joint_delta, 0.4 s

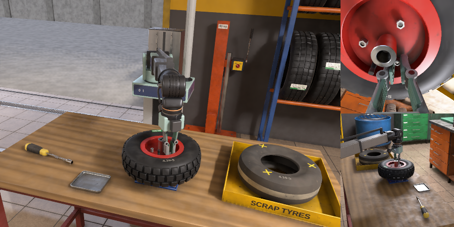R joints -19 96 195 195 0 -96 163, 849 272 121, 0 0 -100, -59 81 0, 9. Torso joints 566. Base. Camera 1614 427 586, -90 -19 -39, -23 97 5

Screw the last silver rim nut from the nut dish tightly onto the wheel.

R500500500500500500510510 B500500500
